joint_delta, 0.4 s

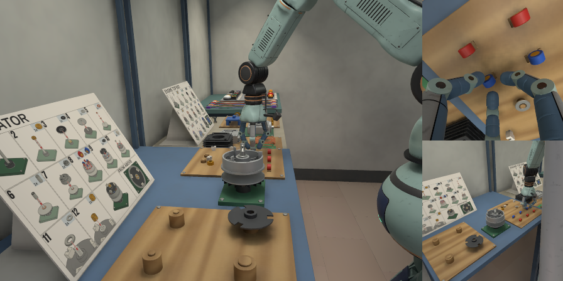R joints 17 34 102 4 37 -68, 470 -144 32, 0 0 -100, 66 75 0, 25, tips 0 -21 147, 18 10 147, -18 10 147. Torso joints 287. Base. Camera 97 789 342, 48 -83 -27, -87 -49 -4

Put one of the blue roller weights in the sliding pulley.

R500510500501489499498t500503500i498499500m502499500
